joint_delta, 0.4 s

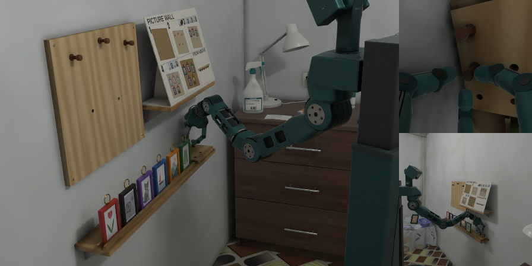R joints 4 50 73 -4 -60 -165, 760 -44 826, 41 7 -91, -88 28 -38, 26, tips 0 -21 152, 18 11 152, -18 10 152. Torso joints 455. Base. Camera -629 1132 1473, 71 -63 -32, -67 -74 -4

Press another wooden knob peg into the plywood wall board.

R498489481496531505501t500500500i501500500m501500499
